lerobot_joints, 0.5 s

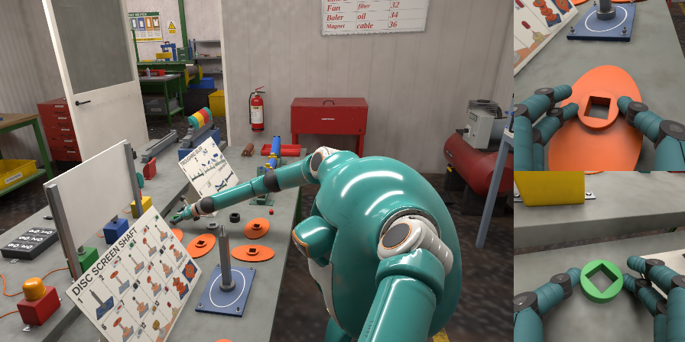R joints 32 59 -30 58 4 -33 160, 583 -678 799, 67 -56 -49, -57 -81 14, 45, tips 0 -28 145, 12 38 146, -12 31 149. L joints 58 61 -79 90 -28 39 157, 422 107 806, -2 -87 -50, -98 11 -15, 46, tips 0 29 147, 12 -38 147, -12 -31 148. Torso joints 477. Base. Camera 386 726 1580, -12 -92 -38, -99 15 -4
{"right_j1.pos": 32.0, "right_j2.pos": 58.8, "right_j3.pos": -29.6, "right_j4.pos": 58.5, "right_j5.pos": 3.7, "right_j6.pos": -33.4, "right_j7.pos": 160.1, "right_grip.pos": 36, "right_thumb_x.pos": 0.0, "right_thumb_y.pos": -27.9, "right_thumb_z.pos": 145.2, "right_index_x.pos": 11.5, "right_index_y.pos": 38.2, "right_index_z.pos": 146.4, "right_middle_x.pos": -11.5, "right_middle_y.pos": 30.6, "right_middle_z.pos": 148.8, "left_j1.pos": 58.2, "left_j2.pos": 61.2, "left_j3.pos": -79.4, "left_j4.pos": 90.5, "left_j5.pos": -28.1, "left_j6.pos": 38.7, "left_j7.pos": 156.9, "left_grip.pos": 36, "left_thumb_x.pos": 0.0, "left_thumb_y.pos": 28.7, "left_thumb_z.pos": 146.7, "left_index_x.pos": 11.5, "left_index_y.pos": -38.0, "left_index_z.pos": 146.7, "left_middle_x.pos": -11.5, "left_middle_y.pos": -30.6, "left_middle_z.pos": 148.1, "t1.pos": 477.2, "forward.pos": 0.0, "left.pos": 0.0, "turn_left.pos": 0.0}

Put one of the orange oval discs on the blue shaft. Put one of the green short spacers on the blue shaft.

{"right_j1.pos": 32.1, "right_j2.pos": 58.7, "right_j3.pos": -29.6, "right_j4.pos": 58.1, "right_j5.pos": 3.7, "right_j6.pos": -33.2, "right_j7.pos": 160.1, "right_grip.pos": 24, "right_thumb_x.pos": 0.0, "right_thumb_y.pos": -17.6, "right_thumb_z.pos": 142.6, "right_index_x.pos": 11.5, "right_index_y.pos": 39.0, "right_index_z.pos": 146.7, "right_middle_x.pos": -11.5, "right_middle_y.pos": 18.6, "right_middle_z.pos": 146.9, "left_j1.pos": 70.0, "left_j2.pos": 66.9, "left_j3.pos": -86.9, "left_j4.pos": 100.8, "left_j5.pos": -23.7, "left_j6.pos": 33.9, "left_j7.pos": 161.8, "left_grip.pos": 24, "left_thumb_x.pos": 0.0, "left_thumb_y.pos": 16.2, "left_thumb_z.pos": 144.6, "left_index_x.pos": 11.5, "left_index_y.pos": -38.3, "left_index_z.pos": 146.7, "left_middle_x.pos": -11.5, "left_middle_y.pos": -19.0, "left_middle_z.pos": 146.3, "t1.pos": 477.4, "forward.pos": 0.0, "left.pos": 0.0, "turn_left.pos": 0.0}
